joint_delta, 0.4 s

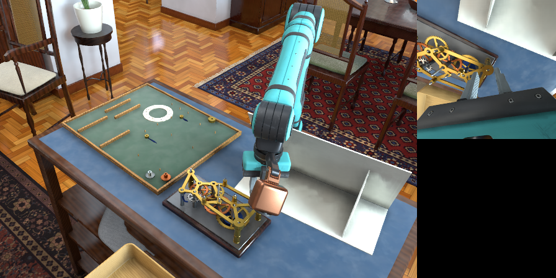R joints -16 13 85 0 81 -18, 765 204 126, 1 0 -100, -56 83 0, 35. Base. Camera 1415 454 820, -66 -43 -61, -56 83 3

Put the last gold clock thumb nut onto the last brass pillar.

R571508459500533513500 B500500500
